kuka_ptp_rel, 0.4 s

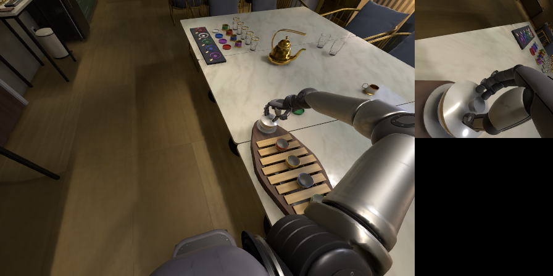R joints 125 65 21 75 -41 -27 -36, 535 -431 121, -1 -1 -100, 98 22 -1, 32, tips 12 16 105, 20 62 105, 5 61 105, -9 34 56. Torso joints 761. Base. Head -15 55. Camera 120 -21 673, 55 -15 -82, -26 -97 0

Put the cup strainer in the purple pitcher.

PTP_REL {A1 15.22, A2 0.40, A3 -11.04, A4 6.69, A5 -6.00, A6 -1.17, A7 8.60}
GRIP(76.1)
SET_thumb({thumb_x 0.0, thumb_y -19.6, thumb_z 0.1})
SET_index({index_x 0.0, index_y 19.2, index_z 0.1})
SET_middle({middle_x 0.0, middle_y 21.0, middle_z 0.2})
